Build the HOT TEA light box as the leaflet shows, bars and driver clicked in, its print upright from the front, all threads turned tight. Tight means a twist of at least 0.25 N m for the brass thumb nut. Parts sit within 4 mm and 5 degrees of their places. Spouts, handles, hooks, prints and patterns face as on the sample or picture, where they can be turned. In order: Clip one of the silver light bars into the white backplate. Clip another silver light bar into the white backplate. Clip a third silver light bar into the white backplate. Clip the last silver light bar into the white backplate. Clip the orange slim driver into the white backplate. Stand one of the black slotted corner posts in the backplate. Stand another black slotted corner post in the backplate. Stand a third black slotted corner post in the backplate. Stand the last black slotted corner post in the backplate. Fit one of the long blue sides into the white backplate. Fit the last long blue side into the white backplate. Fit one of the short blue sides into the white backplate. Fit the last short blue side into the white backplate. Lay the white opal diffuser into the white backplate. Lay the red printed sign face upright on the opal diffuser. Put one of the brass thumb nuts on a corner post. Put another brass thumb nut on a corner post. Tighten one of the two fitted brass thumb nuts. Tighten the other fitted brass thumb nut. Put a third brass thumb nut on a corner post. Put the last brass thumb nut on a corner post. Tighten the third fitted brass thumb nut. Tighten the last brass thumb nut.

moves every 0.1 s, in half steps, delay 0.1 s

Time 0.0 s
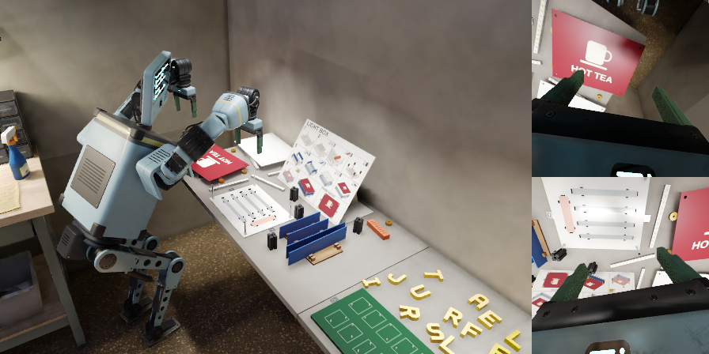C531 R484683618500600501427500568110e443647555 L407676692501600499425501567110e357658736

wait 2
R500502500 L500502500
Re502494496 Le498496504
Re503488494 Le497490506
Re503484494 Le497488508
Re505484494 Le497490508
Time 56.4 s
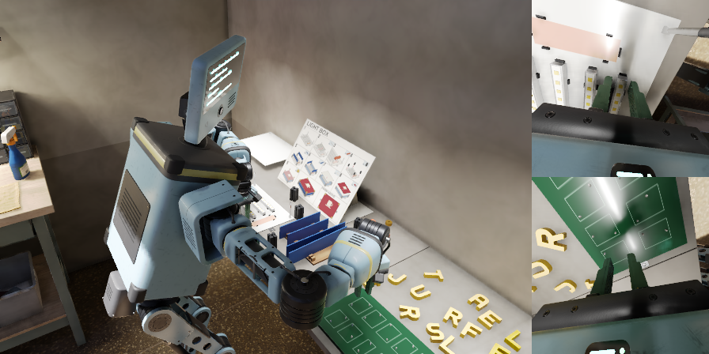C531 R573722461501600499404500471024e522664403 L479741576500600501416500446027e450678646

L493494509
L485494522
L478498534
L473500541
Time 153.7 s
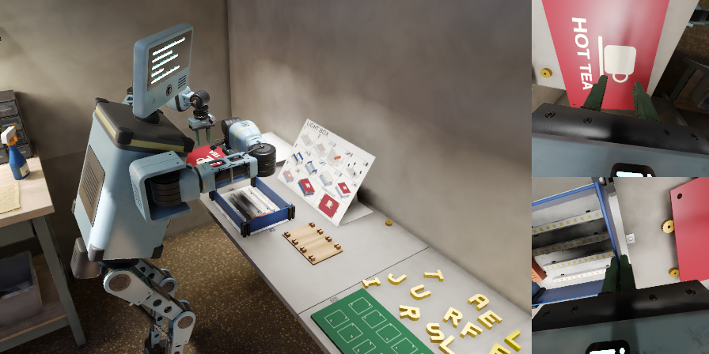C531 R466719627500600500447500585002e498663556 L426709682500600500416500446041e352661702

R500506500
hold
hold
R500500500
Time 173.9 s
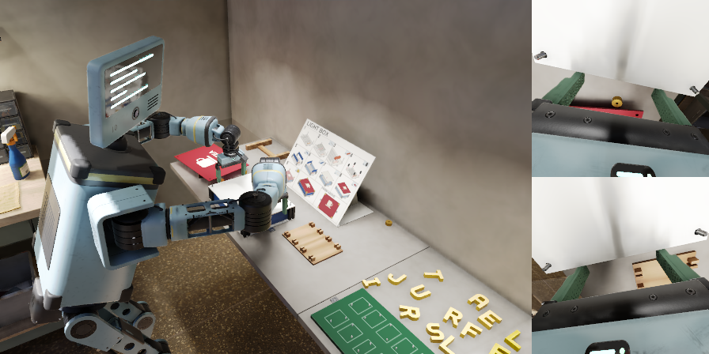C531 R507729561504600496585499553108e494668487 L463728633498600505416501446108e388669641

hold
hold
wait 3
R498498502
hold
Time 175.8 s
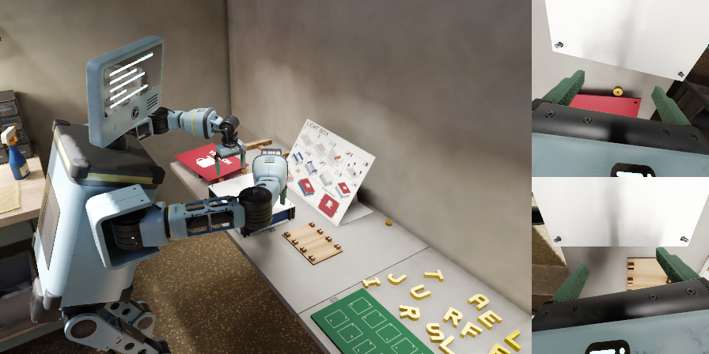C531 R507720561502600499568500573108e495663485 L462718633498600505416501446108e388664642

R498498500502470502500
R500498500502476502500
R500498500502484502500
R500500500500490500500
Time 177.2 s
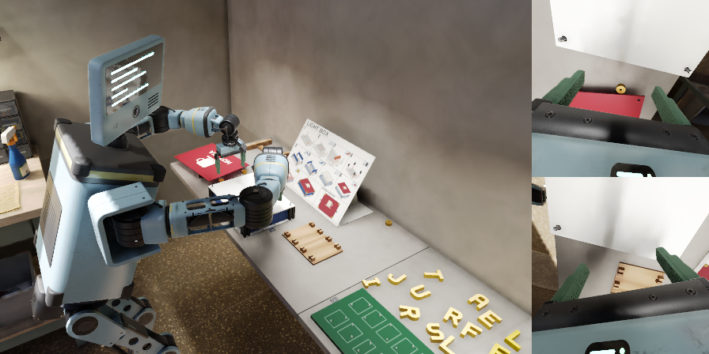C531 R507719565500600501549499587108e495664488 L462718637498600505416502446108e387664645

B513520500
B516523500
B518527500
B519529500
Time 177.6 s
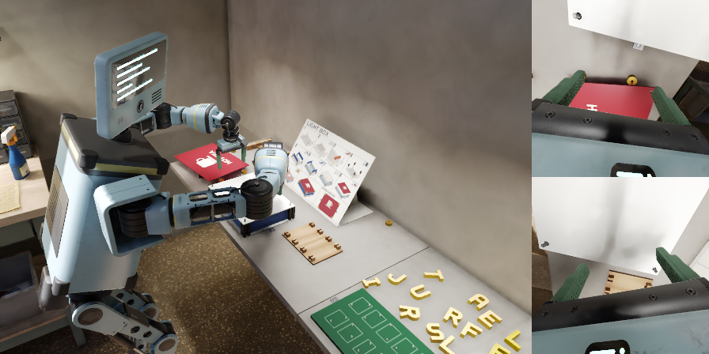C531 R507719576500600501549499587108e495664498 L462718648498600505416502446108e388664655

B520531500
B522533500
B523535500
B524537500
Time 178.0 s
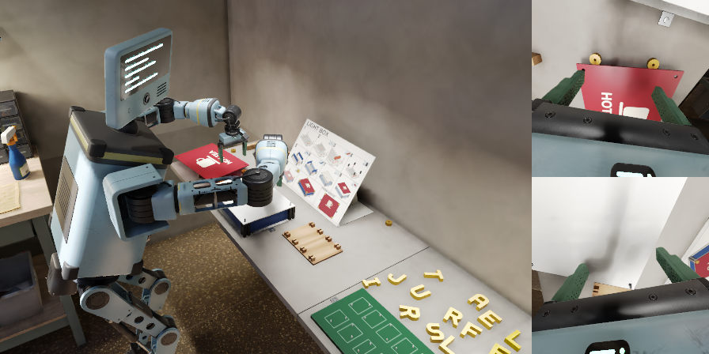C531 R508719592500600501549499587108e495664513 L463718664498600505416502446108e388664671

B525538500
B525539499
B526539499
B526540500
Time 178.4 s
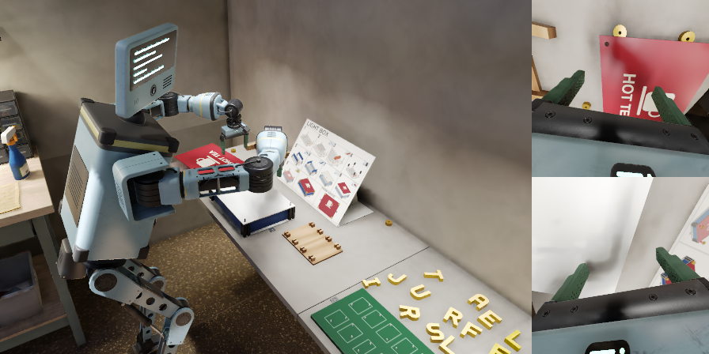C531 R508719612500600500550500587108e496664533 L463718684498600505416501446108e388664690

B526539500
B525539500
B525539500
B524538500
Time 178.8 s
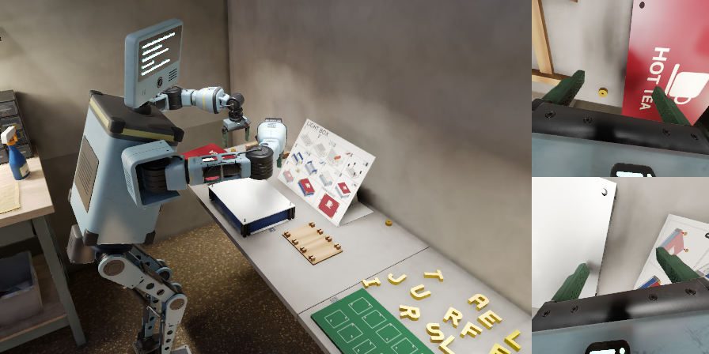C531 R508719632500600500550500587108e496664553 L463718704498600505416501446108e389664710

B524536500
B522534500
R500500498 B521532500
B520530500
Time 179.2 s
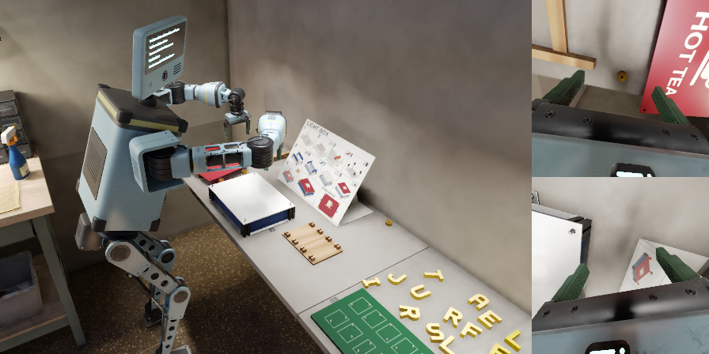C531 R508719650500600500550500587108e496664571 L463718723498600505416501446108e389664729

B518528500
B516525500
B514522500
B513518500
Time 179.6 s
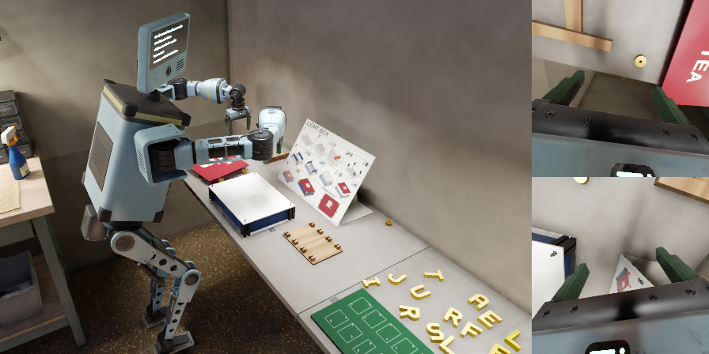C531 R508719664500600500550500587108e496664586 L463718737498600505416501446108e389664744

B511515500
B508512500
B505509500
B503505500
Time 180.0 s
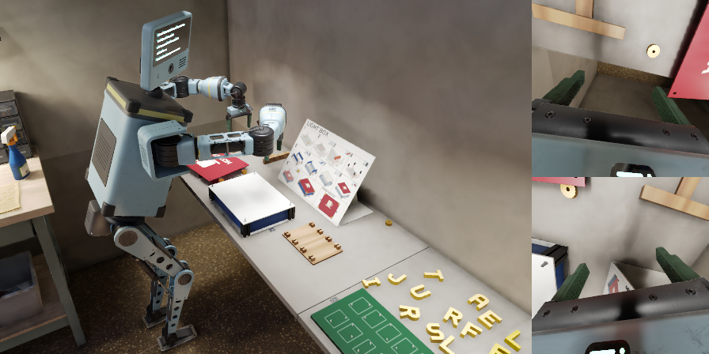C531 R509719672500600500550500587108e496664594 L464718744498600505416501446108e389664752

hold
hold
hold
hold
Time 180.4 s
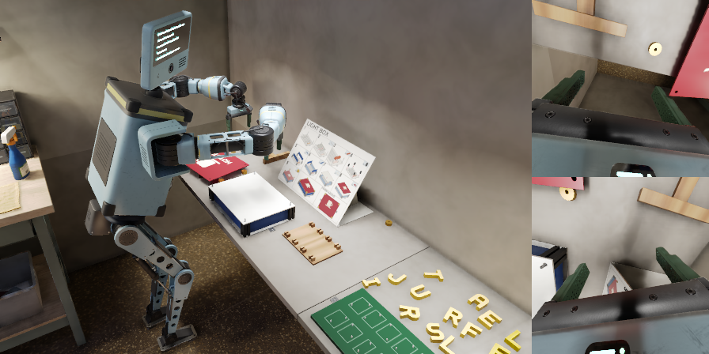C531 R509719672500600500550500587108e496664596 L464718744498600505416501446108e389664753

hold
R490500499500496500500
R474502497500490500500
R450504496498482502500 L498500496500504500500
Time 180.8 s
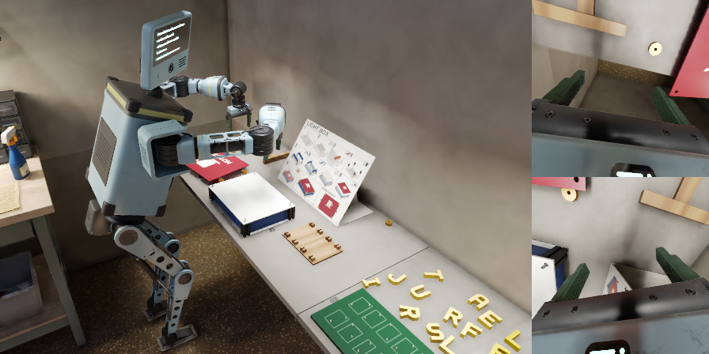C531 R507719672500600500548500588108e496664595 L464718745498600505416501446108e389664753

R428506496498476502500 L499502492500510500500
R410506494498468504500 L498504486500518500500
R398506492498464504500e500502502 L497504477500526500500
R394506492498462504500e497500508 L493506471500532498500
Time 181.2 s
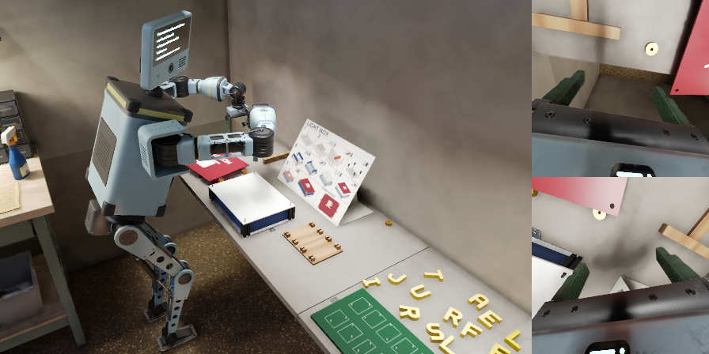C531 R491720671498600499529502596108e497665594 L463719742499600505411502454108e389665753

R392506492500462504500e496502516 L493506469500536498500
R392508492499462506500 L494506467500538500500
R392510492497462506500 L494508465502538500500
R392506494498462504500 L496504465502540500500
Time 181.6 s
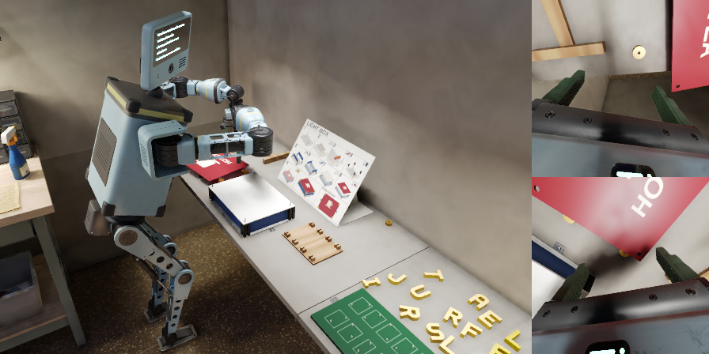C531 R468722669496600497501503600108e496666597 L462720735501600506402502480108e388666754

R392506492500462504500 L494506467500540500500
R394508492499462506500e481506544 L494508467500538500500
R392508492499460506500 L494508467502538498500
R392508492499462506500 L494506467502538498500
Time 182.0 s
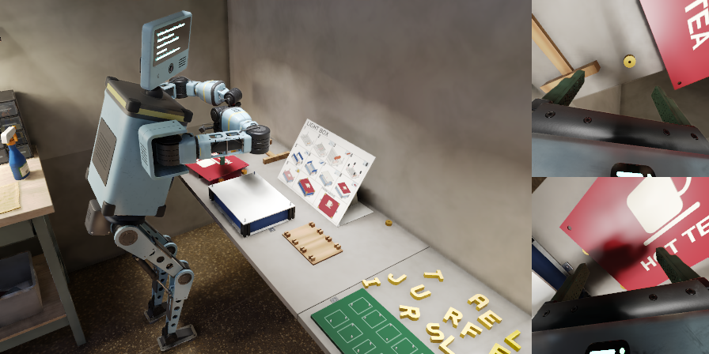C531 R445723668494600495473503596108e493668606 L461721728503600507400503509108e388666754

R392508492499462506500 L492508467502538500500
R394508494499462506500 L494506467502538500500
R398510492499464506500 L494506465502540500500
R414512494501470506500 L494506467504538500500
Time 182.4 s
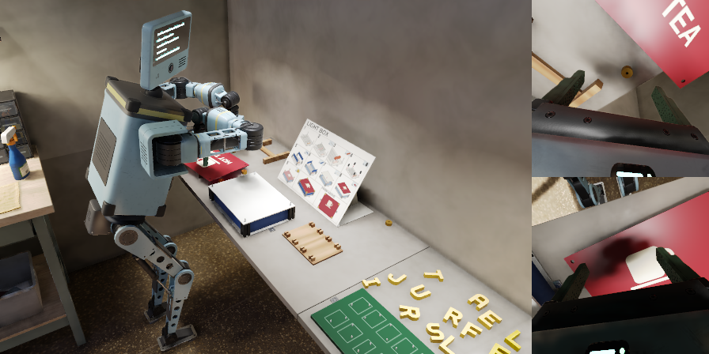C531 R421725666492599493446502584108e486670619 L459723721506600507407503537108e389667753

R432512494502476504500 L496506467504538500500
R458512497500486502500e479504526 L496508467502538500500
R480510500500494502500 L493508469502536500500
R494506501 L495512473504530500500
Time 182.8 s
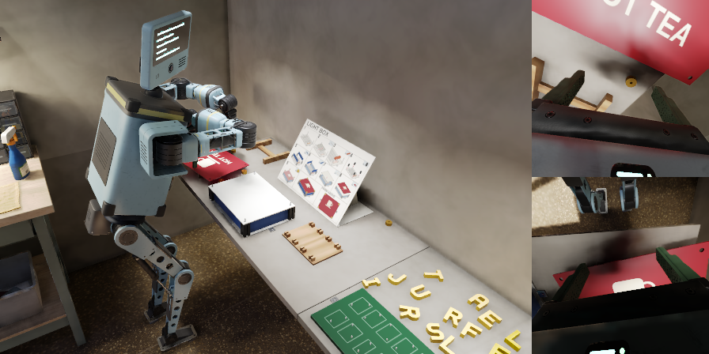C531 R409728665491599492434500576108e479673628 L458724714508599508421502562108e390667752

L497514477502524500500
R500500500500500500500 L498514486502516500500
R500500500 L499512494500508500500
hold
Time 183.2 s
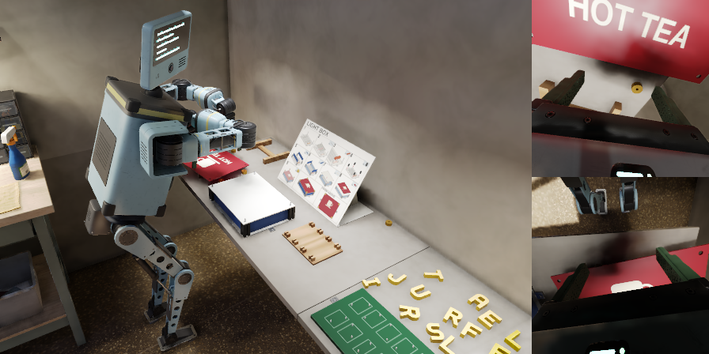C531 R408728665491599492434500575108e479673628 L458727710509599508432500574108e392668752

L500502500500500500500
hold
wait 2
R500506500 L500504500
R500512500 L500510500
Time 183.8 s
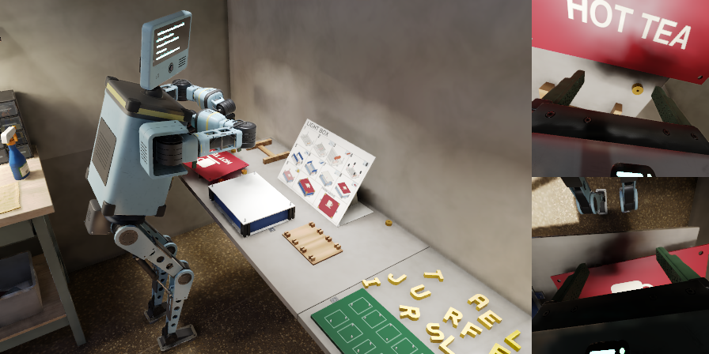C531 R408728665491599492434500575108e479673628 L458727710509599508433500574108e392669751

R500520500 L500520500
R500528498 L502526500
R500534498 L502532498
R502534500 L500534498
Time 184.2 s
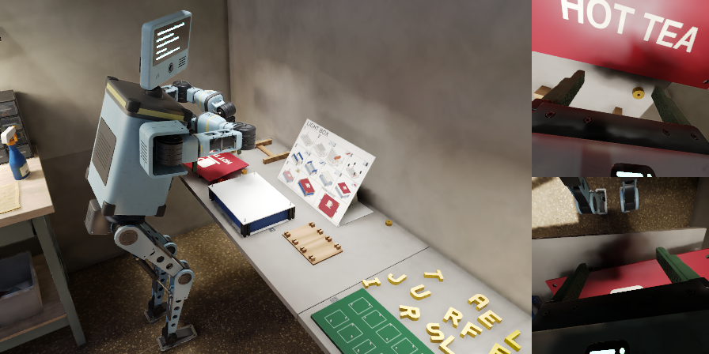C531 R408733665491599492434500575108e478675628 L458732710509599508432500574108e392670751

R504526502 L496526498
R506518505 L494518497
R505508507 L494508495
R507502507 L493504493
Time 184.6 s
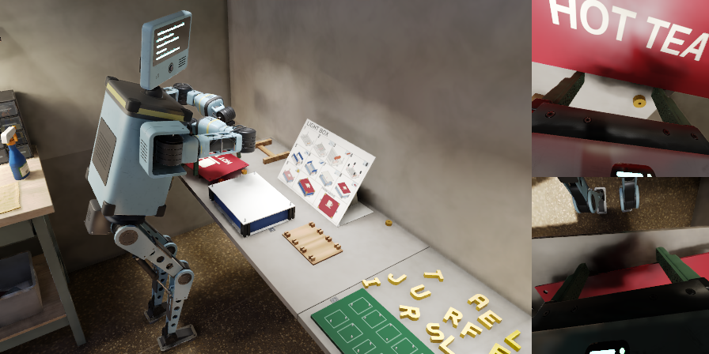C531 R409738666490599492434500575108e478679627 L457737709509599508433500574108e392673751

R507500507 L493500493
R509500509 L493500491
hold
R509500509502500498500
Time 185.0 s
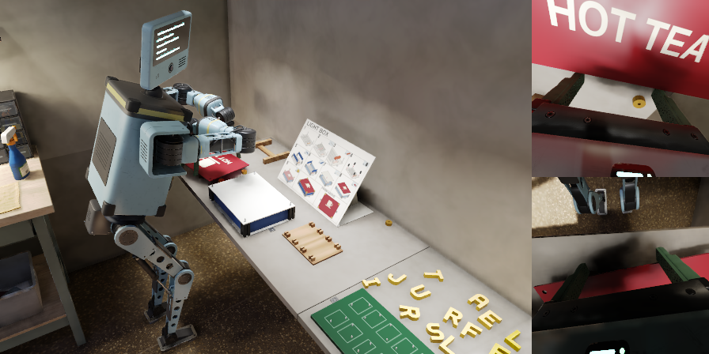C531 R409738666490599491434500575108e478679627 L457737709510599509432500574109e391674751

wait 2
R509496509 L491496491
R509490507 L491490491
R511476505502498498500 L491476491498498502500
R516464502502494496500 L491466493498494502500
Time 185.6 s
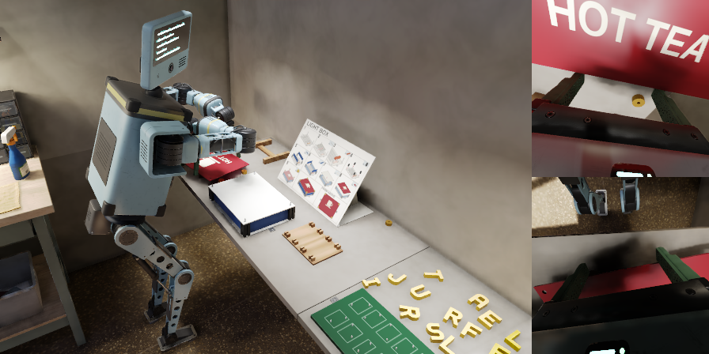C531 R409737666489599490433500574108e478679627 L457736710510599509432500573109e391673751

R525460493504486496500 L487462494496486502500e495478506
R534462486504476498500 L480466498496478504500e493478507
R545470479504468498500 L478474500498470504500
R551478478504464498500 L474482499496466502500
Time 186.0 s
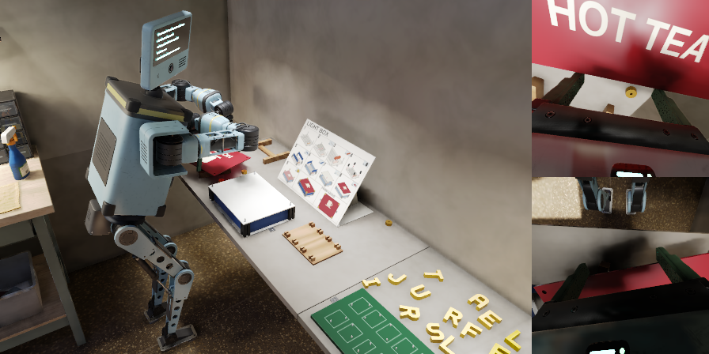C531 R413730662490599489424500565108e481675624 L455729711509599511423500564109e390669752

R553480476504462498500e531472459 L470484497496462502500
R555480480504462498500 L470484495496462502500
R554482482506462499500 L471484493496462502500
R556482486506462499500 L469484488494462501500
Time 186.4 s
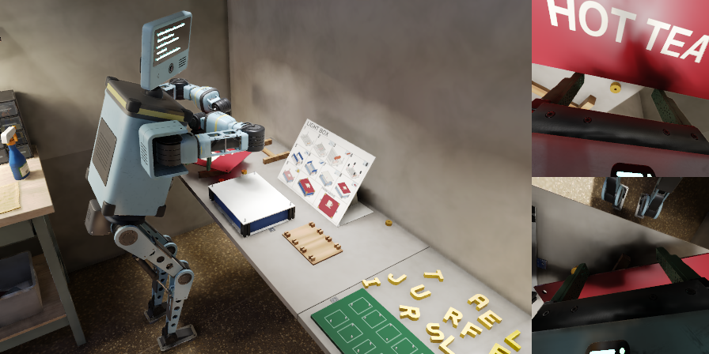C531 R423727655493599486409500542108e488671616 L450726713506599513408500540109e388668754

R556482488506462499500 L470484484494462501500
R555480492506462499500 L470484482494462499500
R555480496506462499500 L470484480496462500500
R555480498506462501500 L470482479496462500500
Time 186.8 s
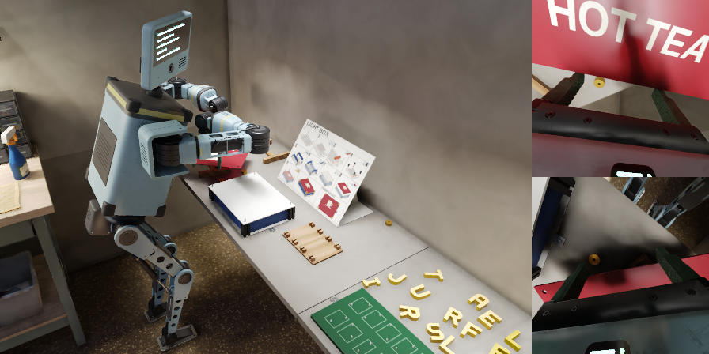C531 R435725649498599486401500514108e493668606 L444723713502599514401500513109e385667755

R552482500506462501500 L471482473494462499500
R552482504506460501500 L473482471494462497500
R551482508506460501500 L473484469494462497500e498490500
R549482510506460503500 L474484465496462498500
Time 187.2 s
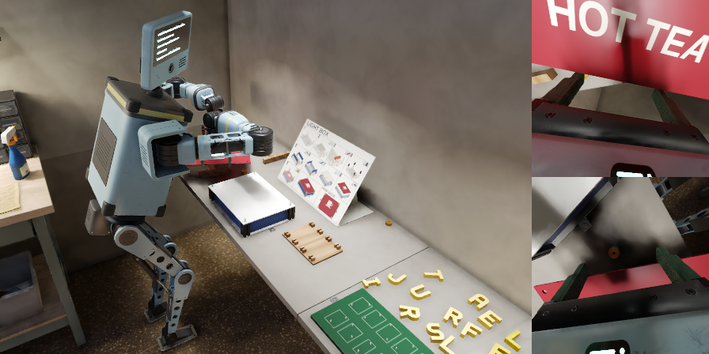C531 R446722647502599486401500486108e496665597 L438721711498599514401500485109e384667756

R549484512506460503500 L476486463496462498500
R547488513504460502500 L478490459494462495500
R544488517504460502500 L481490458494462495500
R542492521506460503500 L481492456496462496500
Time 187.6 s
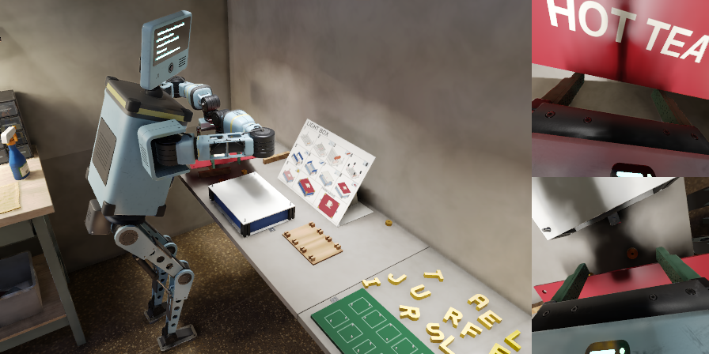C531 R458720647506599486409500459108e497663591 L431719706494599513409500458109e384666756

R540494523506460503500 L485494454496462496500
R537494524506460505500 L487494452496462496500
R535494526504460504500e503492492 L490494450496462496500
R531494528504460504500e500490500 L492494449497462494500e523496489
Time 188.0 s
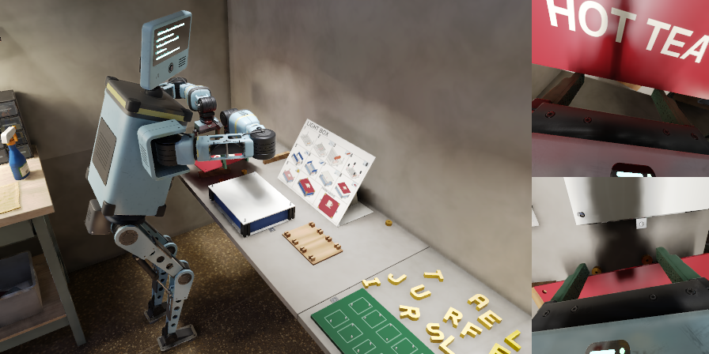C531 R468720649509599489424500435108e498663587 L427719698490599511425499434109e387667754

R527496529504460504500 L494494447497462494500
R525494529504462504500 L498494447499462494500
R521498531502460504500 L500496446499462494500
R520496533502460504500 L504494446499462494500
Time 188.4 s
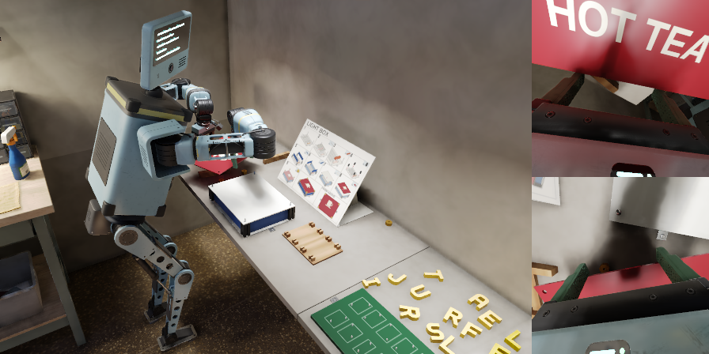C531 R477720654512599492446500416108e498662586 L423719689487599508447500415109e392667752

R514496532502462504500 L506494446499462494500
R512496534502460504500 L508494445499462494500
R508496533501460506500 L513494443499460494500
R506496533501460506500 L514496445501460494500
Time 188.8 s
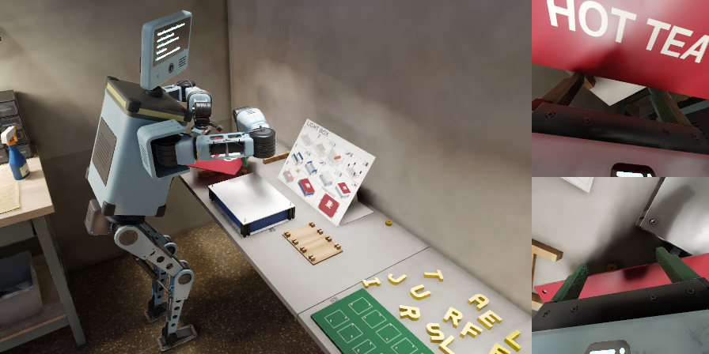C531 R483720659514599496471500404108e498662587 L422719678486599504472500404109e399668747

R502496534500460504500 L518496446501462494500
R500498534500460504500 L522494446501460494500
R496498532500460504500e496494522 L526494447501460494500e538490464
R495498530500460504500e496492522 L528494449501462494500
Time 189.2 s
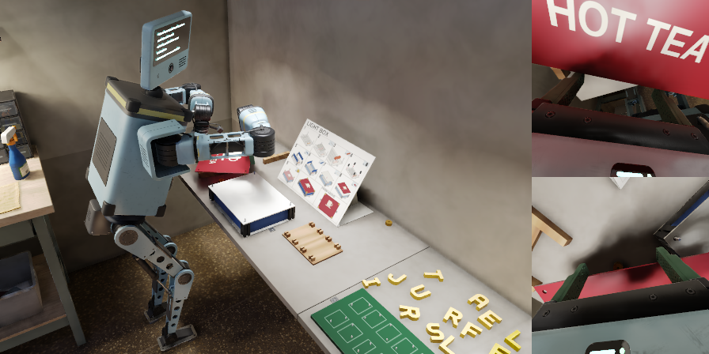C531 R487720666514599500499500400108e498662590 L423719666486599500501500400109e406669740

R491496529500460504500 L530494449502462496500
R487496529498460504500 L534494450502460496500
R485498528498460504500 L536496452503460494500
R483498526497460506500 L539496456503462494500
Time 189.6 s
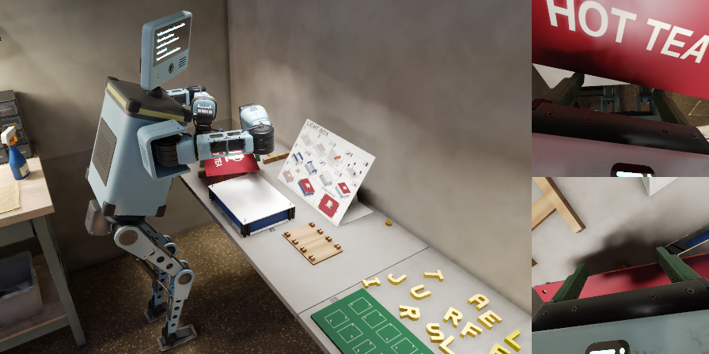C531 R488719672514599504527501404108e497661593 L427719655486599496529500404109e414669732

R481498522498464504500 L537496462502464496500
R480498516498468504500 L534494468502470496500
R481500510496478504500 L529496479502478496500
R483498504496484504500 L523496491502486496500
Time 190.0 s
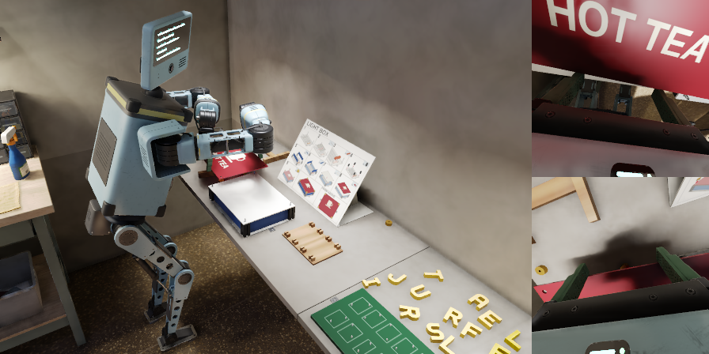C531 R488719677512599507549501413108e496662597 L432719646488599492550500413109e419669724

hold
hold
hold
L511496507504498496500
B500499500
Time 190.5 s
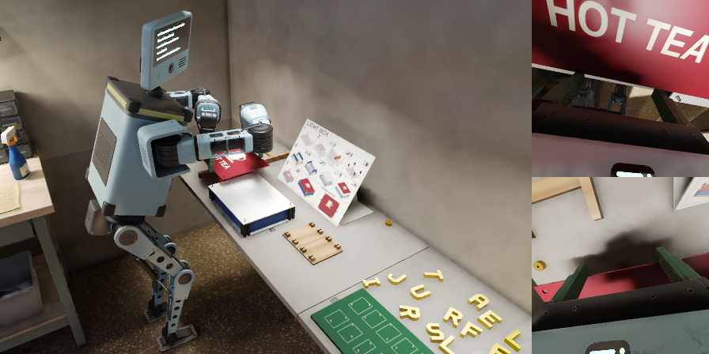C531 R487719678512599507552500415108e496662598 L433719644488599492553499415109e420669723

B499497500
B499496500
B499495500
B499493500
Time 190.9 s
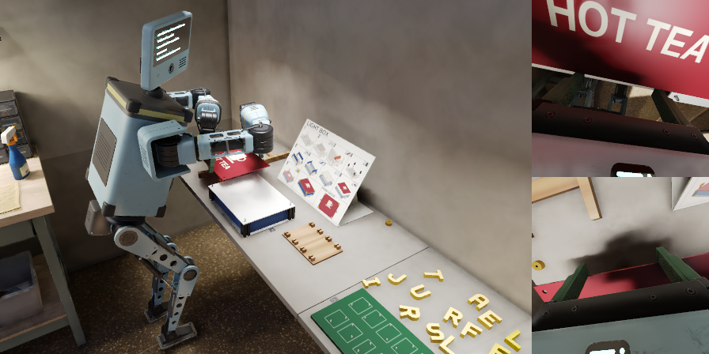C531 R488719676511599508553500415108e496662597 L434719643488599492554500416109e420669721

R488500497 B499492500
B498492500
B498491500
B498490500
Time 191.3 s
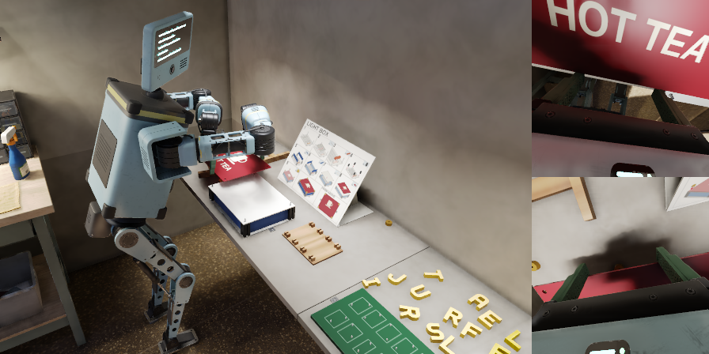C531 R489720673511599508553500415108e497662594 L435719640488599492554500416109e422669719

B498490500
B498490500
B498490500
B498490500
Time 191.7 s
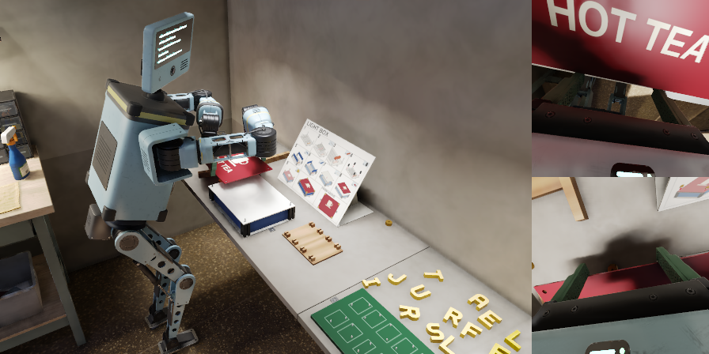C531 R491720669511599508553500415108e499662590 L437719636488599492554500416109e423669714

B498490500
B498490500
B498491500
B499492500
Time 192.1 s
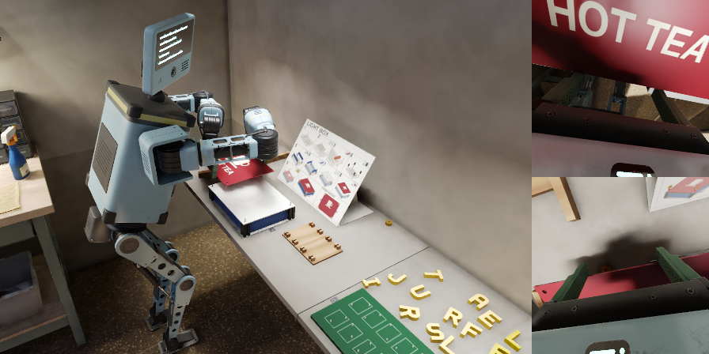C531 R492720665511599508553500415108e501662586 L438719632488599492554500416109e425669710

B499493500
B499494500
B499496500
B499497500
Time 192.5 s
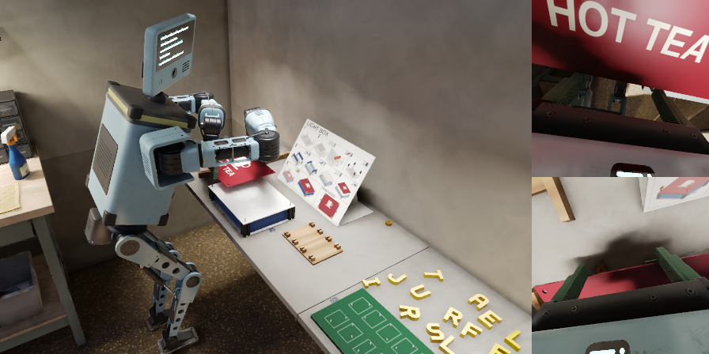C531 R493720663511599508553500415108e502662583 L440719629488599492554500416109e426669707

hold
B500498500
B499496500
B498491500
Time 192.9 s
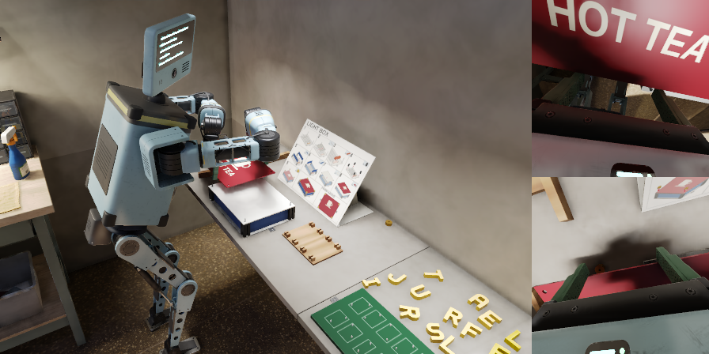C531 R493720662511599507553500415108e502662582 L440719628488599492554500416109e426669706

B497486500
B496480500
B495476500
B495472500
